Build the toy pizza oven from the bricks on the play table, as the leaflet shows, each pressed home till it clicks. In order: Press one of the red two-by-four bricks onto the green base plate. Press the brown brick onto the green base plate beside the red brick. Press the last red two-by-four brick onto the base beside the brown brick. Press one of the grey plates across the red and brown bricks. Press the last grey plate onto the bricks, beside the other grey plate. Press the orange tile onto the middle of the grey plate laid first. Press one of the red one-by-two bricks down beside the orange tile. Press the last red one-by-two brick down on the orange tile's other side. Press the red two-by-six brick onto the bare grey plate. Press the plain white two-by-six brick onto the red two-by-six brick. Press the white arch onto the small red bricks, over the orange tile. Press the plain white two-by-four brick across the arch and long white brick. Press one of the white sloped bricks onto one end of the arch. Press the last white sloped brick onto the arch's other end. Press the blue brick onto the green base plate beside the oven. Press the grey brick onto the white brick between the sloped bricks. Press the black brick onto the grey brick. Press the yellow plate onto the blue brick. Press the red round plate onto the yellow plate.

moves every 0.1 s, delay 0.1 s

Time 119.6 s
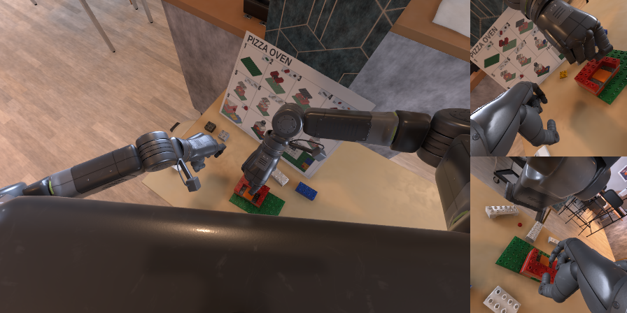C566 R524649295500600499431500428014t518527606i517568608m507544570r490541562l478540555e608580291 L484648312500600500423500436022t516479607i517428608m506456574r490460566l479461559e392602267 E505566

R529488494500528500500m500500504l500500502e542486465
R529491494500528500500
R528492494500528500500r500500502l500500502 L500499500
R528494494500528500500
R529497494500529500500r500499501l501500502
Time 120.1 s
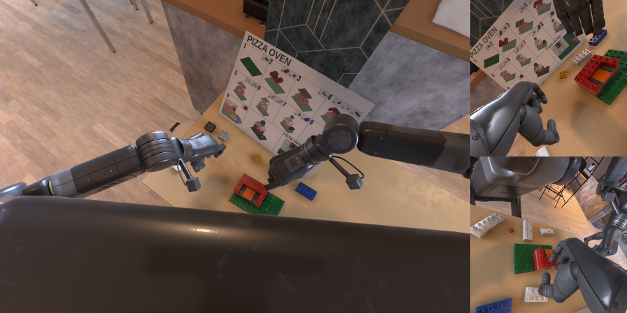C566 R538644292500600500405500468015t518526606i517568608m507544574r490541565l478540557e624574275 L484648312500600500423500436022t516479607i517428608m506456574r490460566l479461559e392602268 E505566

R526501494500526500500r500499501
R523504495500523500500
R516509497500516500500l500499501
R509513499500509500500
R504510500
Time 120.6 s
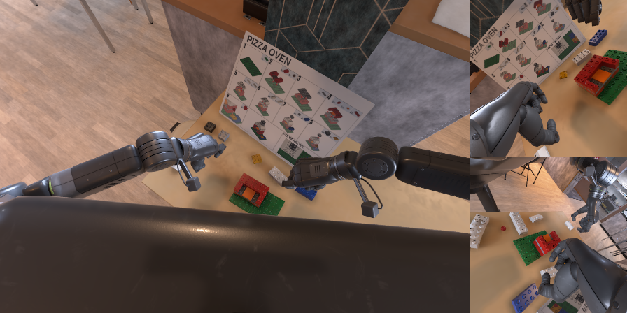C566 R550647290500600500400500507015t518526607i517568608m507544574r490540566l479539559e634567256 L484648312500600500423500436022t516479607i517428608m506456574r490460566l479461559e391602268 E505566

R501503500500501499500
hold
R499499500500500500500
hold
R500500501
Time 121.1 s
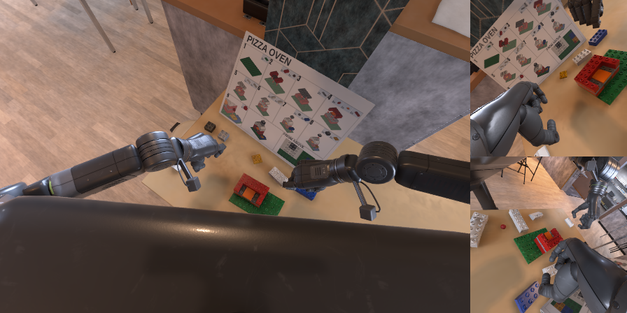C566 R550648289500600500400500510015t518526607i517568608m507544574r490540566l478539560e635567254 L484648312500600500423500436022t516479607i517428608m506456574r490460566l479461559e392602268 E505566

B499501494
B496503484
B493506472
B491508462
B488510451
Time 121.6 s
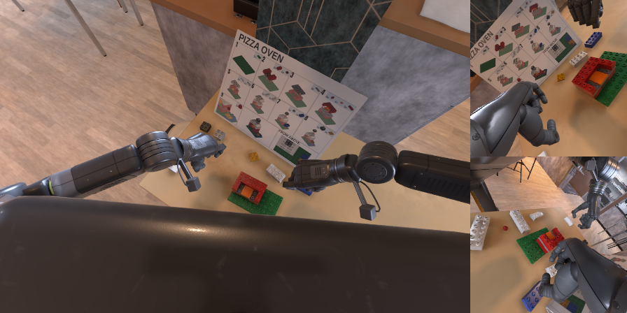C566 R550648289500600500400500510015t518526607i517568608m507544574r490540566l478539560e634568256 L483648312500600500423500436022t516479607i517428608m506456574r490460566l479461559e391602266 E505566

B486511442
B485513436
B484515430
B483515427
B482515424
